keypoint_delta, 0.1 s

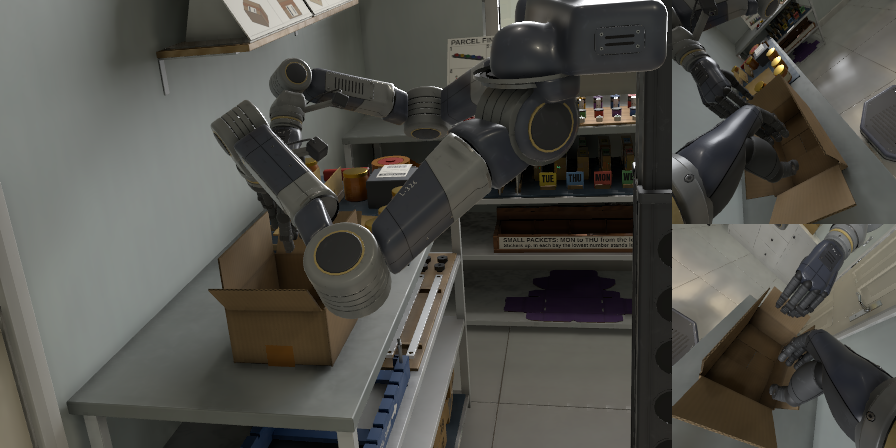R -127 450 1413, 0 100 0, -26 1 -96, 39, tips 15 19 125, 21 73 126, 4 73 126, -13 73 122, -27 75 109. L -117 451 1238, 0 100 0, -27 0 -96, 39, tips 15 -19 125, 21 -72 125, 4 -73 125, -12 -73 121, -27 -75 109. Base. Camera 668, -4 33 94, 99 11 0

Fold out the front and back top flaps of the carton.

R490516472498500496501499505t500501500i500500500m500500500r500500500l500500500 L518513529501500504498499496t500499500i500500500r500500500l500500500 B500500500
